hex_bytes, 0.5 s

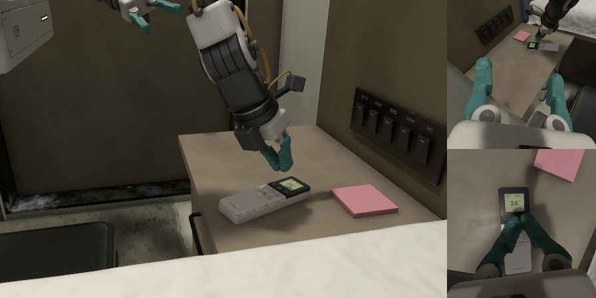R 95 265 553, 45 88 12, 68 -26 -69, 0. L -126 68 816, 74 33 -59, -67 37 -64, 72. Camera 334, 0 40 92, 100 -1 0

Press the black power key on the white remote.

7AD7C1971800800800FF3800800800800800800000
